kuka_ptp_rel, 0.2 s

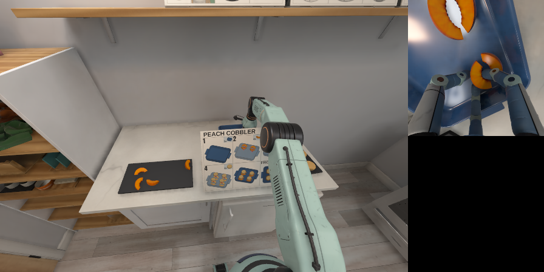R joints 11 64 39 2 65 46, 707 -140 23, 12 0 -99, 52 -85 7, 24, tips 0 -19 147, 19 10 147, -17 9 147. Torso joints 309. Base. Camera 52 202 656, 72 -7 -69, -9 -100 0

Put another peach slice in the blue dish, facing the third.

PTP_REL {A1 0.00, A2 0.05, A3 -0.09, A4 0.00, A5 0.04, A6 0.00}
GRIP(26.5)
SET_thumb({thumb_x 0.0, thumb_y -5.3, thumb_z 0.8})
SET_index({index_x 4.7, index_y 3.3, index_z 0.7})
SET_middle({middle_x -6.1, middle_y 3.1, middle_z 1.1})
